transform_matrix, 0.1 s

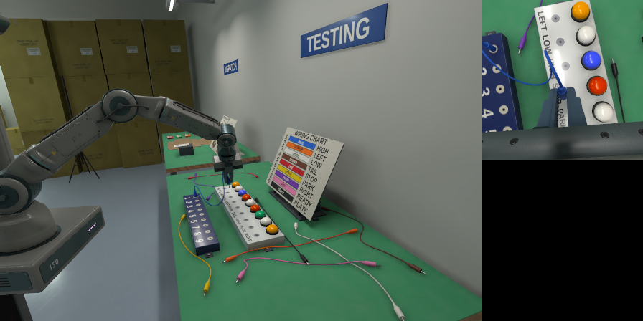R 652 326 139, -4 43 -90, 99 17 3, 10. Base. Camera 718 -691 514, -1 96 -28, 100 -1 -6
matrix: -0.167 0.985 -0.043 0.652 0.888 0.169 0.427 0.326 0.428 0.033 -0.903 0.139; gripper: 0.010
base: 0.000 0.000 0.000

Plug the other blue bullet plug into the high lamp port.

matrix: -0.131 0.988 -0.080 0.653 0.815 0.153 0.559 0.355 0.565 0.008 -0.825 0.128; gripper: 0.000
